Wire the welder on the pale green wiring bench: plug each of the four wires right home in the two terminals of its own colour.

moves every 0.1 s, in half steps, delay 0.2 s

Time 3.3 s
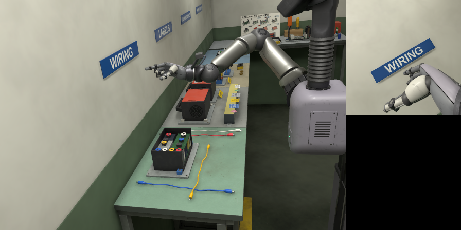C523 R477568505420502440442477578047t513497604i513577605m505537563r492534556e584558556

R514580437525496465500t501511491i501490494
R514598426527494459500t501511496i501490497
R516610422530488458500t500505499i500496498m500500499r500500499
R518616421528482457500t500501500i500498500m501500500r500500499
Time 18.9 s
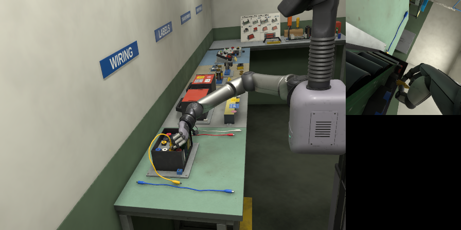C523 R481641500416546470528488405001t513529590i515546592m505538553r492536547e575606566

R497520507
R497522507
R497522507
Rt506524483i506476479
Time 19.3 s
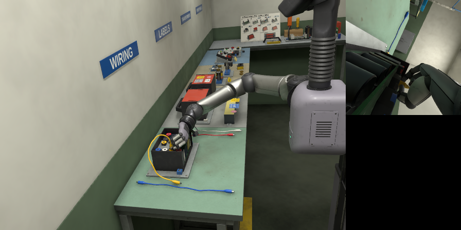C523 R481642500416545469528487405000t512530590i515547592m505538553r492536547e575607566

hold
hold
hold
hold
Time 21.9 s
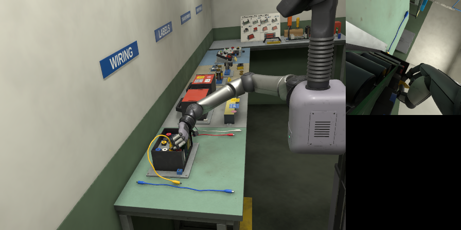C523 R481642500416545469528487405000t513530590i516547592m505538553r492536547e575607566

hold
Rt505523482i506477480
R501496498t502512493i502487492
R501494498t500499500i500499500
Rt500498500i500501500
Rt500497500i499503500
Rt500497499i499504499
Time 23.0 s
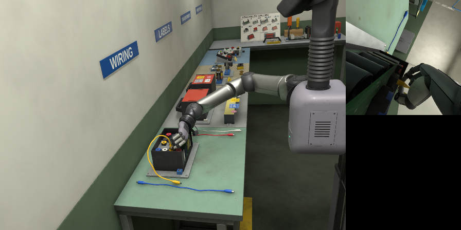C523 R481641500416545469528487405011t513523590i515555592m505537555r492535548e575606567

R551442514503500497500m500500504r500499504
R562424516503498486500r500499504
R570416515507494471500
R559428502513492456500
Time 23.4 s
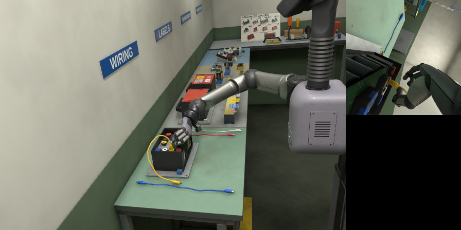C523 R487635502417546470528487405013t514521590i514558591m505536561r492534554e582601570

R544450485517494446500
R521480459523500442500
R502502436527508442500
R485520417533518444500
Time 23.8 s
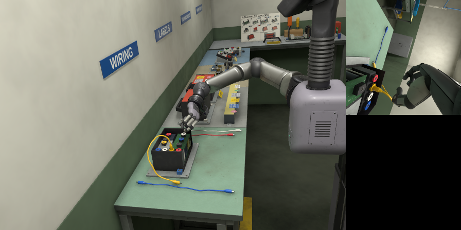C523 R497625502431566470528487405013t514522590i514558591m505536562r492533555e582588569

R479534406534526447500
R477548405532532450500
R478560409529536453500
R478572418527542455500
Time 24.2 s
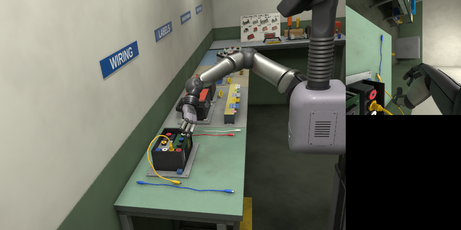C523 R496628492451586486519495402013t514522590i514558591m505536562r492533555e571576560

R480582425523544458500
R480590436520546461500
R480594447516544465500
R476590463513538473500
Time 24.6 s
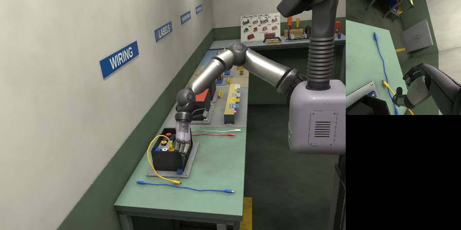C523 R493641478478597511495510401013t514522590i514558591m505536562r492533555e554567535

R475582477508530480500
R476562490505518487500
R481542499
R488524502501504498500
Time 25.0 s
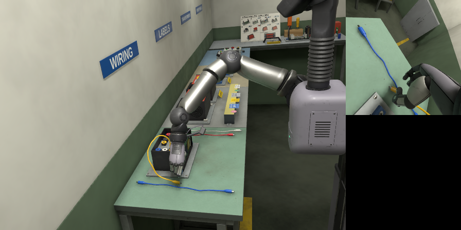C523 R489656472497598520477519405013t514522590i514558591m505536562r492533555e546573523

hold
R500502500
hold
hold
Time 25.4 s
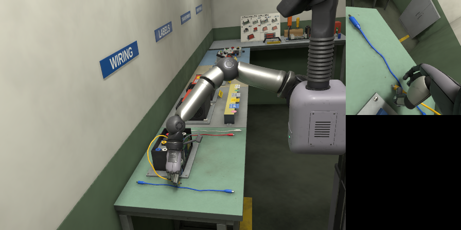C523 R487660473500598521475520405013t514522590i514558591m505536562r492533555e544576522

R498506506497502501500
R492512510495504502500
R489518513495504502500
R487518510
R489516506497502501500
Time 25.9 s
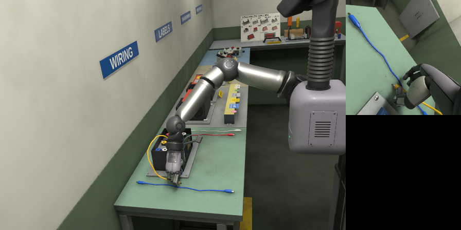C523 R486662474499598519473518405013t514522590i514558591m505536562r492533555e544578523

R491514505
hold
hold
hold
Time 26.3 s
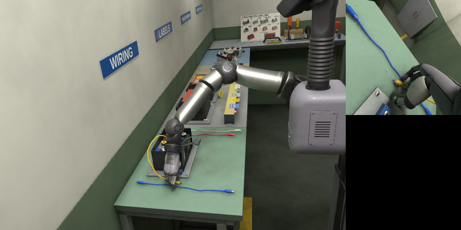C523 R484664475499598518472517406013t514522590i514558591m505536562r492533555e543580524

R501500498
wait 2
R503498497t501505500i501495500
R503496497
hold
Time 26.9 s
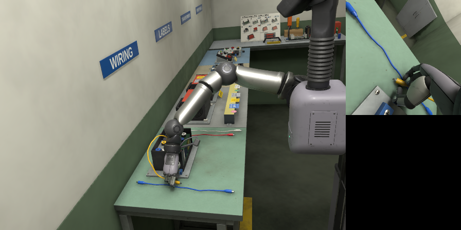C523 R484665475499598518472517406012t514522590i514557591m505536562r492533555e543581524

R503496497499500502500t500502500i500495500
Ri500495500
Rt499501500i500495500
Rt500502500i501495500
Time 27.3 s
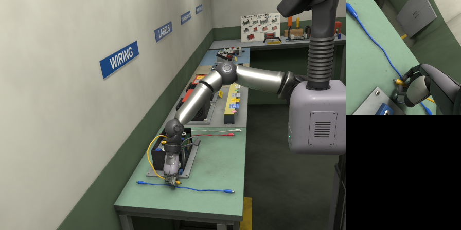C523 R484664475498598517472516405005t515527590i515551592m505536562r492533555e543580524

Rt500503500i501495500
Rt500503500i500495500
Rt500502498i500497498
Rt501509495i501492494m500500498r500500498
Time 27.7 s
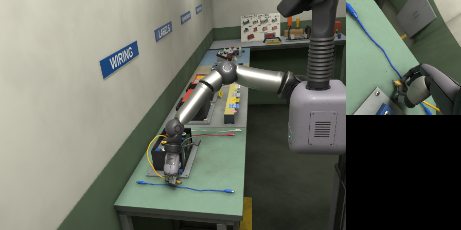C523 R484664475498598517472516405002t514527591i516547593m505536562r492533555e543580524

Rt502515491i503487489m500500497
Rt502516491i503486490r500500497
Rt502518490i503485489m500500497
Ri503485490m500500497r500500498
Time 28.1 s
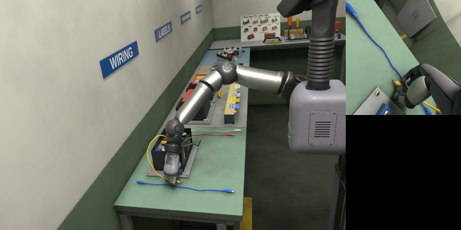C523 R484664475498598517472516405002t514527591i516547592m505536559r492534553e544580524

Rr500500498
Rt502512494i502489494m500500497r500500498
Rr500500498
Rt500502502i499500502m500500506r500500505
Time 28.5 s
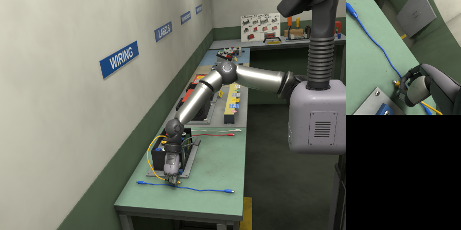C523 R484664475498598517472516405000t514533588i517542589m505537556r492534551e544580524

Rt501503502
Rt501500500
Rt502507496i502493496m500501501r500501500
Rt501506496m500500497r500500497
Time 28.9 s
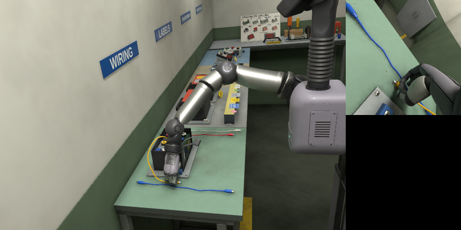C523 R484664475498598517472516405000t514534591i516543592m505536562r492533555e544580524

Rt501502499i501497499
Rm500500497r500500498
Rt500501499i500499499m500500497r500500498
Rt500503498i500497498r500501498
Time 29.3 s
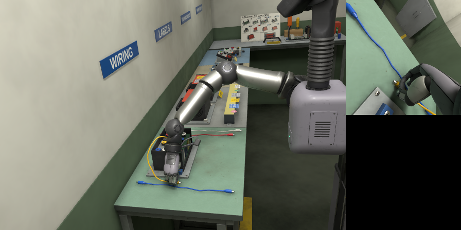C523 R484664475498598517472516405000t514533590i516542591m505536559r492534553e544580524

Rt501505497i501496497m500500499
Rt501501499i500501499m500500502r500500501
Rt501494500i499509500m500499503r500499504
Rt500490502i498513501m500500505
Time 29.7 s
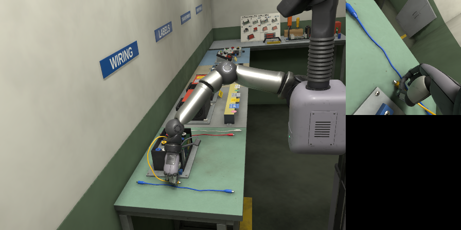C523 R484664475498598517472516405000t514533590i517542591m505536557r492534551e544580524

Rt500490502i498511501r500500503
Rt500494500
R500500500
R498502499
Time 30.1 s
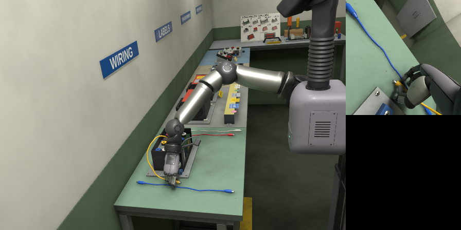C523 R484664475498598517472516405009t515524591i515554592m505536562r492534555e544580524

R497502501
R497502501
R497502501
hold
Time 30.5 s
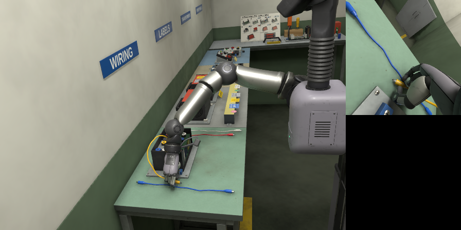C523 R484665475498598517472516405010t515523590i515555592m505536562r492534555e543581524

hold
hold
Rt500505500i501495500
hold
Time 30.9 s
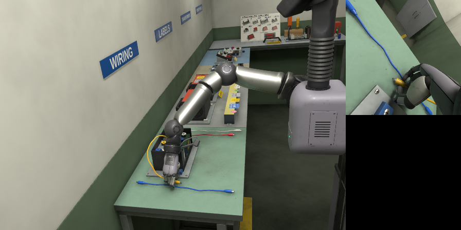C523 R484665475498598517472516405010t515523590i515555592m505536562r492534555e543581524

Ri501495500
Ri500495500
Ri500495500
Rt500498500i500499499
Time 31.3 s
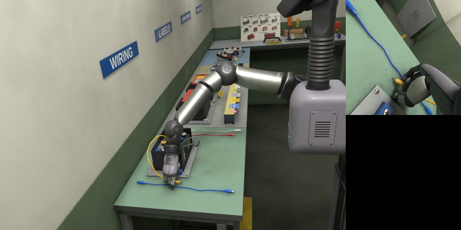C523 R484665475498598517472516405003t515528590i516550592m505536562r492534555e543581524

Rt500505497i501494496m500500499r500500499
Rt501511493i502490492m500500497r500500497
Rt502514492i503487492
Rm500500497
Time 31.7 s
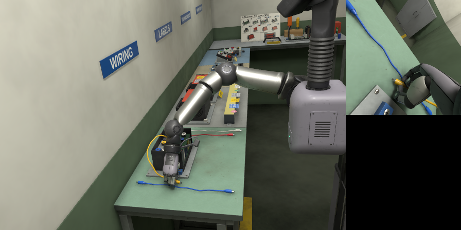C523 R484665475498598517472516405002t515528590i516547591m505536561r492534554e543581524

Rt501515493i503486492m500500497r500500498
Rt501512495i503488494r500500498
Rt500507497i501493497m500500497r500500498
Rt500506497i501494497r500500498
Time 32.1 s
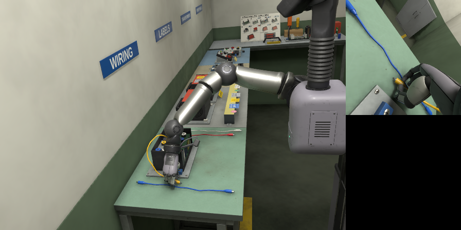C523 R484665475498598517472516405001t515528590i515547592m506537557r492534551e543581524

Rm500500498r500500498
Rm500500498r500500498
Rt500507497i501493496r500501498
Rm500501498
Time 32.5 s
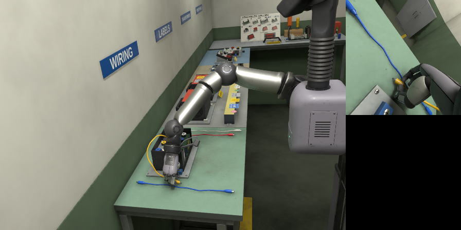C523 R484665475498598517472516405001t515528590i515547592m506537555r492534549e543581524

hold
Rt501508496i502492495r500501499
hold
Rt501509496
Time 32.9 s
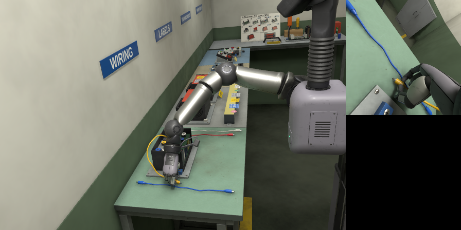C523 R484665475498598517472516405002t515528590i515547592m506538553r492535547e543581524

hold
Rt501510495i501491494
R503490497502498501500t501515492i501486491
R507476494501496503500t502517490i501485489
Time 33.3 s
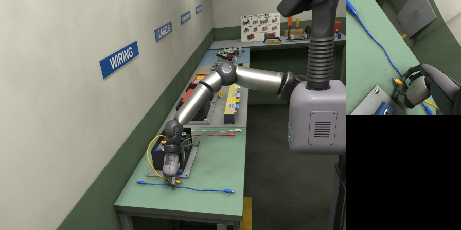C523 R484665475498598517472516405002t515528590i518547592m506538553r492536547e543581524

R504456495500492511500t503519489i500483488
R499438497498486521500e519468527
R486420503496478533500
R474410507494470543500t502515492i503485491r500501500
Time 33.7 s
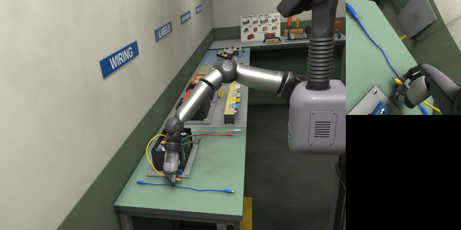C523 R484660475493598517475515404001t515529590i516547592m506538553r492536547e545577526

R464404514492466548500t502514492i503486491
R458402520489464554500t501513493i502488493
R459398533486464557500t501512494i502489494
R462396547484464558500i502488493
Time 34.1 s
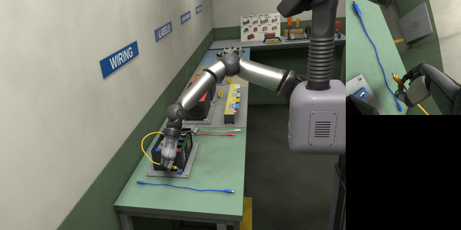C523 R478645477466594509489506401000t515530590i516545591m506538553r492537547e550574534

R472394571481466559500t502515491i503486490
R483396592479466558500t503518489i503483488
R494414618483468560500t503520487i504481486
R504442637487472561500t504522485i505480484
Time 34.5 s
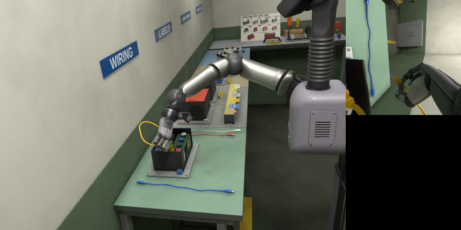C523 R471627486438578491509495401000t514530590i516544591m506538553r492537547e557581550

R511488640494478560500t504524482i505478481
R516534629500484556500t505525482
R515566598504490545500
R513580565505494532500t504521486i505481485m500501499
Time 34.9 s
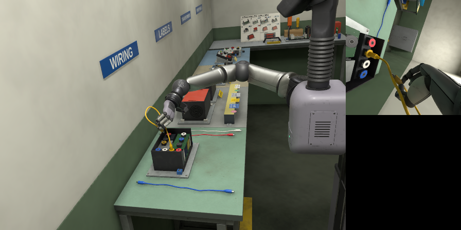C523 R472622507418553476525495403000t514531590i516544591m506538553r492537547e570595564

R508570535t503517489i504484488r499501499
R504556517501498509500t502513493i503488492
R502534505r500500499
Rr500499500
